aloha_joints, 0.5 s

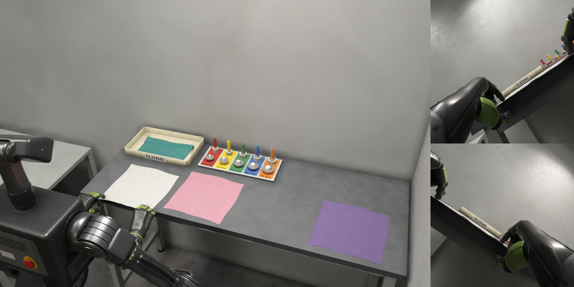R joints 14 43 -71 119 -72 -63 101, 425 -104 -8, 84 13 -53, 53 8 85, 17, tips 15 25 124, 15 69 125, 6 43 74, -10 41 66, -21 39 59. L joints 22 43 -80 119 -70 -71 102, 430 106 -6, 85 -10 -52, -52 6 -85, 15, tips 15 -24 124, 15 -66 125, 7 -43 74, -10 -41 66, -22 -39 59. Torso joints 390. Base. Camera -594 -854 1172, 76 32 -57, 36 -93 -5
[0.390, 0.755, -1.400, 2.073, -1.220, -1.242, 1.787, 0.16, 0.015, -0.024, 0.124, 0.015, -0.066, 0.125, 0.007, -0.043, 0.074, -0.010, -0.041, 0.066, -0.022, -0.039, 0.059, 0.246, 0.750, -1.236, 2.084, -1.261, -1.102, 1.755, 0.17, 0.015, 0.025, 0.124, 0.015, 0.069, 0.125, 0.006, 0.043, 0.074, -0.010, 0.041, 0.066, -0.021, 0.039, 0.059, 0.390, 0.000, 0.000, 0.000]

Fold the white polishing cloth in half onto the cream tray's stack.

[0.402, 0.745, -1.388, 2.042, -1.209, -1.222, 1.801, 0.16, 0.015, -0.025, 0.124, 0.015, -0.067, 0.125, 0.006, -0.043, 0.075, -0.010, -0.040, 0.065, -0.022, -0.039, 0.059, 0.245, 0.749, -1.238, 2.081, -1.258, -1.101, 1.755, 0.02, 0.015, 0.025, 0.124, 0.016, 0.061, 0.124, 0.006, 0.043, 0.074, -0.010, 0.040, 0.066, -0.021, 0.039, 0.059, 0.390, 0.000, 0.000, 0.000]
